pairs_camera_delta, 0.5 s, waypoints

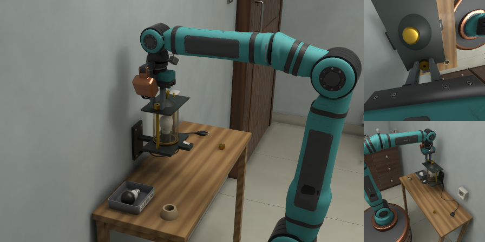R -80 -54 1636, -1 91 41, 90 19 -38, 24. Camera 1662, 1 -91 -41

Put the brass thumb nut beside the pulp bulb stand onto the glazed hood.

position x=+0 y=+2 z=+1 rotation rx=-0.5 ry=+63.4 rz=+29.2 grip=-24
